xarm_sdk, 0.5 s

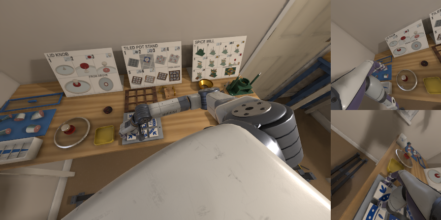R 409 -5 35, 0 0 -100, 43 90 1, 48, tips 15 15 125, 24 78 126, 6 78 126, -10 42 56, -22 42 51. L 522 275 448, 0 0 -100, -100 0 0, 96, tips 15 12 123, 21 -106 124, 4 -106 125, -13 -107 122, -28 -104 102. Base. Head -35 57. Camera 107 -40 661, 44 -31 -84, -57 -82 0
right.set_servo_cartesian([408.7, -4.6, 34.6, 179.7, 0.0, 154.3])
right.set_gripper_position(421)
right.move_thumb(15.0, 15.1, 124.5)
right.move_index(23.9, 77.6, 125.7)
right.move_middle(5.9, 77.8, 125.6)
right.move_ring(-10.1, 42.4, 56.1)
right.move_little(-21.7, 41.5, 51.3)
left.set_servo_cartesian([522.1, 275.1, 448.1, 180.0, 0.0, -89.9])
left.set_gripper_position(850)
left.move_thumb(15.1, 12.0, 123.1)
left.move_index(21.1, -105.7, 124.2)
left.move_middle(4.0, -106.2, 125.3)
left.move_ring(-12.5, -106.9, 121.5)
left.move_little(-28.1, -104.4, 102.2)
base.move(0.0, 0.0, 0.0)
head.move(-35.0, 57.2)

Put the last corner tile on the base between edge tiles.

right.set_servo_cartesian([408.8, -4.5, 37.1, 179.7, 0.0, 154.3])
right.set_gripper_position(464)
right.move_thumb(14.9, 12.7, 124.5)
right.move_index(23.9, 79.8, 125.6)
right.move_middle(6.0, 80.0, 125.6)
right.move_ring(-10.3, 42.6, 55.7)
right.move_little(-21.3, 41.5, 51.3)
left.set_servo_cartesian([522.4, 274.9, 448.2, 180.0, 0.0, -89.9])
base.move(-0.1, -0.1, 0.0)
